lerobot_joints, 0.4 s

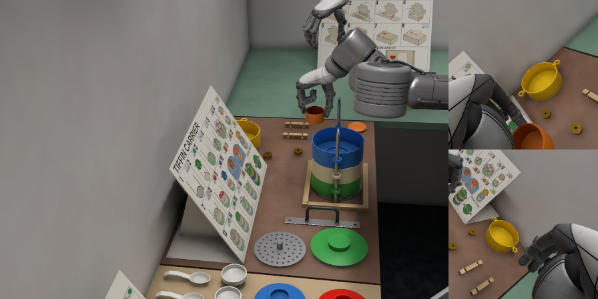R joints 105 94 -105 121 91 -41 24, 608 -368 284, 0 0 -100, 90 43 0, 71, tips 11 7 134, 25 95 136, 6 95 135, -11 96 131. L joints 93 33 -88 110 52 -73 95, 629 -83 193, 1 -1 -100, -98 20 -1, 33, tips 12 -13 134, 17 -76 135, 7 -49 68, -11 -47 60. Torso joints 698. Base. Camera 539 1319 950, 21 -82 -53, -98 -20 -7
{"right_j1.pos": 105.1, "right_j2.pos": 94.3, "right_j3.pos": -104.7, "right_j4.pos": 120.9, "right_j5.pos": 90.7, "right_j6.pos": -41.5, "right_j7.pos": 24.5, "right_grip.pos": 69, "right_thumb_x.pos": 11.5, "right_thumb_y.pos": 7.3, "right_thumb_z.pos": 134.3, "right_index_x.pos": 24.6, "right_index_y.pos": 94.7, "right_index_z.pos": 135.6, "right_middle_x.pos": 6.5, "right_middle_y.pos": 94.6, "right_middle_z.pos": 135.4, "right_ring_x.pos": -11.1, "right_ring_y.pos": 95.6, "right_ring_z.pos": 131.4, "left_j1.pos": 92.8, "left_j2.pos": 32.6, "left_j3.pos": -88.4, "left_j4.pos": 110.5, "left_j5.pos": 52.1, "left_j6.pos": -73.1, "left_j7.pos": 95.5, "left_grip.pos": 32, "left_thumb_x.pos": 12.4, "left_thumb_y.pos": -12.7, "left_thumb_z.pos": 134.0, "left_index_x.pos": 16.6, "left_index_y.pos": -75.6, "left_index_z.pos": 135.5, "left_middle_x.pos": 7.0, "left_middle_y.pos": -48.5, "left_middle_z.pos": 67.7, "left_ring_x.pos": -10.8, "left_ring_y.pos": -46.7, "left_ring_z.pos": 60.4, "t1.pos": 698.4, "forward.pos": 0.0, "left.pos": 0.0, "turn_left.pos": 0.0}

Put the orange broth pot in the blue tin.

{"right_j1.pos": 105.0, "right_j2.pos": 94.3, "right_j3.pos": -104.7, "right_j4.pos": 120.8, "right_j5.pos": 90.7, "right_j6.pos": -41.5, "right_j7.pos": 24.4, "right_grip.pos": 69, "right_thumb_x.pos": 11.1, "right_thumb_y.pos": 7.1, "right_thumb_z.pos": 134.2, "right_index_x.pos": 24.6, "right_index_y.pos": 94.9, "right_index_z.pos": 135.6, "right_middle_x.pos": 6.5, "right_middle_y.pos": 94.8, "right_middle_z.pos": 135.4, "right_ring_x.pos": -11.1, "right_ring_y.pos": 95.4, "right_ring_z.pos": 131.4, "left_j1.pos": 91.2, "left_j2.pos": 41.0, "left_j3.pos": -88.4, "left_j4.pos": 126.0, "left_j5.pos": 51.5, "left_j6.pos": -83.7, "left_j7.pos": 108.5, "left_grip.pos": 17, "left_thumb_x.pos": 13.4, "left_thumb_y.pos": -26.9, "left_thumb_z.pos": 132.9, "left_index_x.pos": 18.4, "left_index_y.pos": -62.7, "left_index_z.pos": 132.9, "left_middle_x.pos": 7.0, "left_middle_y.pos": -48.5, "left_middle_z.pos": 67.6, "left_ring_x.pos": -10.8, "left_ring_y.pos": -46.8, "left_ring_z.pos": 60.5, "t1.pos": 698.3, "forward.pos": 0.1, "left.pos": 0.0, "turn_left.pos": 0.0}
